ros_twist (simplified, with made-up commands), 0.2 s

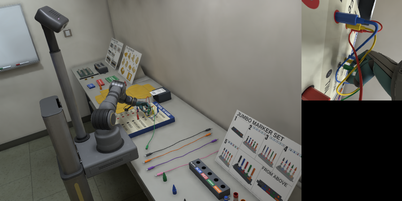R 434 356 69, 28 -75 -60, 94 35 0, 1, tips 12 28 90, 16 47 92, 6 37 53. Base. Camera -114 -1189 981, 31 84 -45, 90 -41 -14

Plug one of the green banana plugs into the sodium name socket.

twist: {linear: {x: -0.010, y: 0.005, z: -0.034}, angular: {x: 0.17, y: 0.06, z: 0.00}}
gripper: {position: 0.000}
thumb: {thumb_x: 0.000, thumb_y: 0.000, thumb_z: 0.000}
index: {index_x: 0.000, index_y: -0.005, index_z: -0.005}
middle: {middle_x: 0.000, middle_y: 0.000, middle_z: 0.000}
cmd_vel: {linear: {x: 0.000, y: 0.000}, angular: {z: 0.00}}
